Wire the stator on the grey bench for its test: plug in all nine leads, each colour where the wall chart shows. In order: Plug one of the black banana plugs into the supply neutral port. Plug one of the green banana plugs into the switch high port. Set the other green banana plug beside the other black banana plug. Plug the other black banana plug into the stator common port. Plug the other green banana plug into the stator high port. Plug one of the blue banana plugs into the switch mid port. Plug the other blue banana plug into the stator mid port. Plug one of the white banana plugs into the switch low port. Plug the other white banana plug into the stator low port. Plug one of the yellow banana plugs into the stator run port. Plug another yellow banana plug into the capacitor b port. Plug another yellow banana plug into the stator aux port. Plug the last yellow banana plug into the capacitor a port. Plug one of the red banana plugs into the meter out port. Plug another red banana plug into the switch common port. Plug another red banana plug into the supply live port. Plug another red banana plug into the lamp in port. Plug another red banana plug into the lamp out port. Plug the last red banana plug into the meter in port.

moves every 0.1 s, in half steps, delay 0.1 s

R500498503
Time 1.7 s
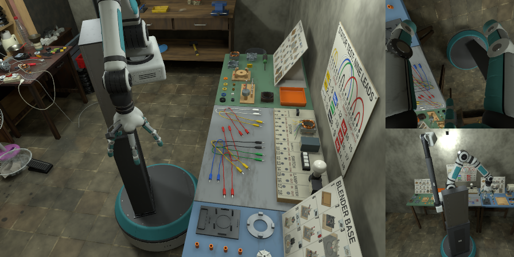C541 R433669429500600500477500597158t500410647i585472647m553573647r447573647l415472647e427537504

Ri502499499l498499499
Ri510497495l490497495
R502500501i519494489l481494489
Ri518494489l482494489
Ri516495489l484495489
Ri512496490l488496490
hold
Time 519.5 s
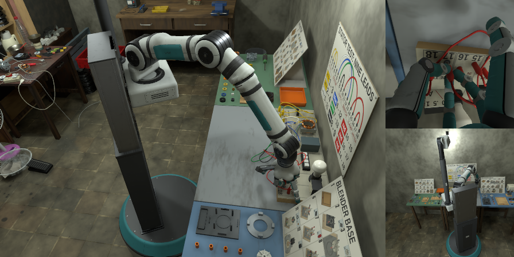C541 R573738434516598516579478557007t500489643i589471645m508508644r492509644l410471645e505604466

R499506502
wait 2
Rt500522483m485482484
hold
R496506502
R496510502
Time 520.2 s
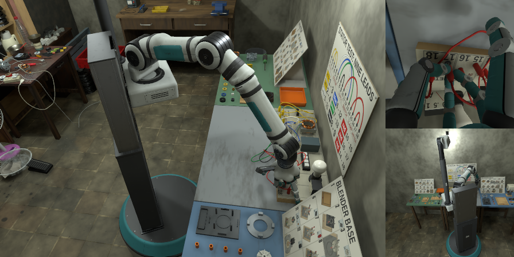C541 R573739434516598516579478557007t500489643i589471645m508508644r492509644l410471645e505605466

R496512502
R494512501
R493516499
R490518500
R494520501
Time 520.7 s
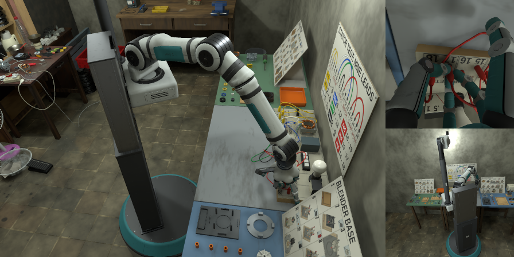C541 R573740433516597516579478558007t500490642i589471645m508508644r492509644l410471645e505606466

R498522499
R494518498
R491520495
R491522498
R494520501
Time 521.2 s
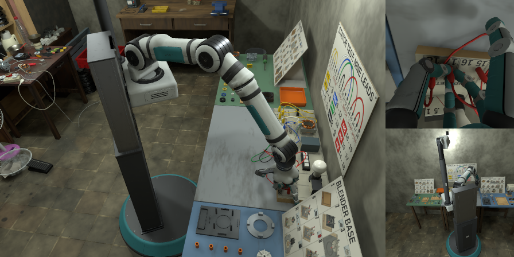C541 R573742433516597516579478558007t500491642i589471645m508509644r493510644l410471645e506608465

hold
R494520501
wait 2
R497508500t500517488i503499499m486484487r513482486l498500499
R497500500t500505496i512496493m493494494r506492494l489497494
R497498500t500492503i517494489m501505500r498503500l483495489
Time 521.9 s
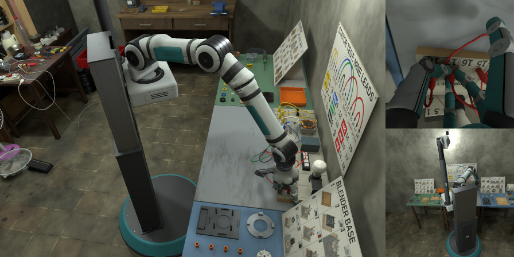C541 R573742433516597516579478557007t500491641i590471645m509509644r492511644l410471645e506608465

R497498500t500487505i515495490m504509502r494508502l485495490
R497496500t500485506i512496491m505510503r494508503l488496491
R497492500t500490504i509497493m504509503r495507502l491497492
R496484502t500493502i507498494m502503501r498503501l493498494
R496478502500500503500t500496501r500501500
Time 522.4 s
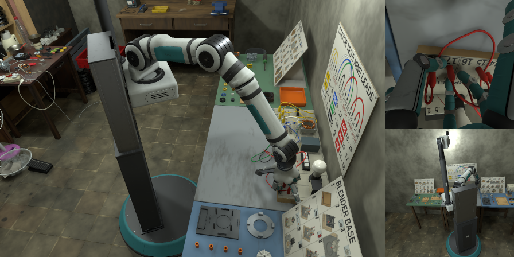C541 R573741433516598516579478557031t500477647i610464631m513519647r486519647l390465632e505607466

R500466500503498510500t500501500m500499500r500499500
R502458501505498516500
R499452504509500525500t500503499r500499500
R497446508512500530500
R493442509510496533500
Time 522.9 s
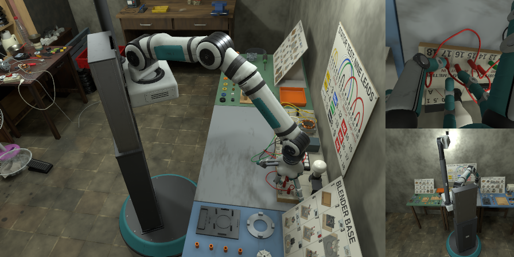C541 R572731434501598521581487557030t500477647i613463629m514519647r486518647l387464629e506605467

R491440511504494531500
R489440514501496521500
R488440516
R476452517
R464464523
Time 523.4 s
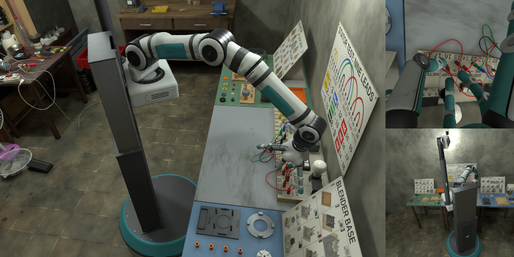C541 R570715437483596524581500559029t500478646i613463629m514519647r486518647l387464629e508604470

R451468530
R439464539
R425460548494498498500
R414458555488496496500
R412456558488498493500
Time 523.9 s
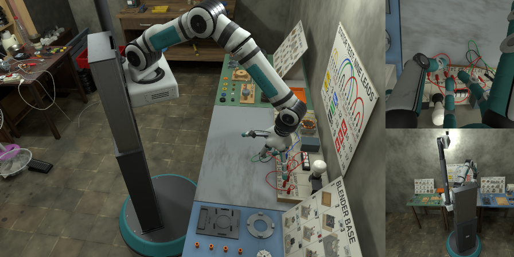C541 R554706447484597520580501560029t500478646i613463629m514519647r486518647l387464629e500582475

R412456558489502489500
R410456557487502487500
R409456558486500489500
R417460555486500492500
R429466546489500491500
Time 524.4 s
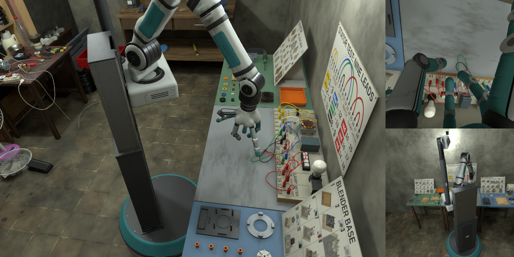C541 R530694462495600507580500559029t500478646i613463629m514519647r486518647l387464629e480555490

R443474534491500493500
R456480527492500497500
R474486518496500499500
R489494507
hold
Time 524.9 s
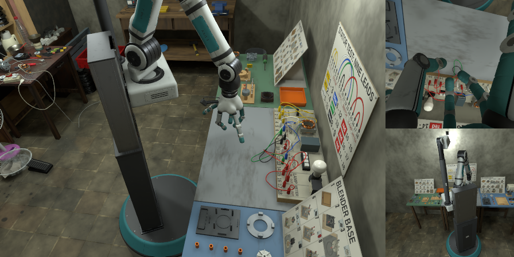C541 R519688470500600500581500559029t500478646i613463629m514519647r486518647l387464629e465545500

hold
hold
hold
R498500499
hold
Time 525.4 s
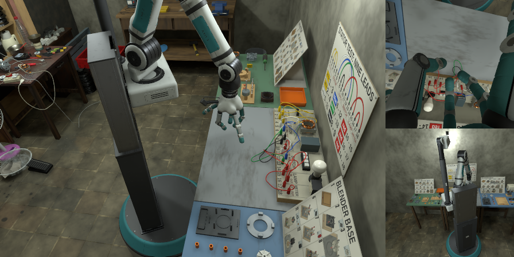C541 R519688470500600500581500559029t500478646i613463629m514519647r486518647l387464629e465545500

hold
hold
hold
hold
hold
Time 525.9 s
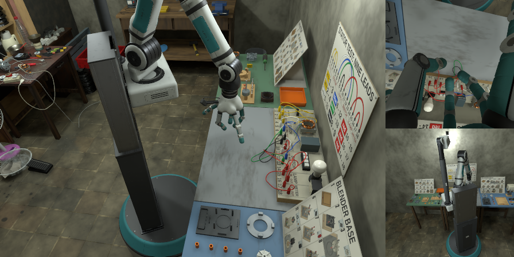C541 R519689470500600500581500559029t500478646i613463629m514519647r486518647l387464629e466545500

done
